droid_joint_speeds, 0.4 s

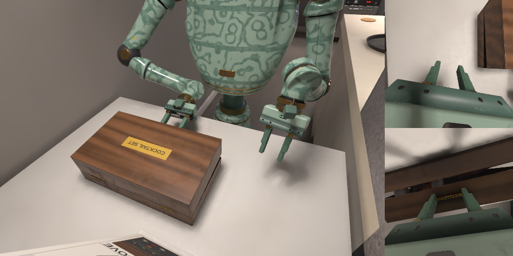R joints 39 34 -108 110 -9 -114 -30, 376 -138 88, 97 -4 -25, 5 100 1, 60. L joints 7 12 -10 123 57 -122 45, 416 206 137, 42 -12 -90, -27 -96 0, 40. Torso joints 459. Base. Camera 876 184 584, -70 -32 -64, -38 92 -5

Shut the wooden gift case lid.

[-0.01, -0.02, -0.03, -0.08, -0.06, 0.03, 0.05, 0.51, 0.00, 0.00, 0.00, 0.00, 0.00, 0.00, 0.00, 0.63, 0.000, 0.000, 0.000, 0.000]
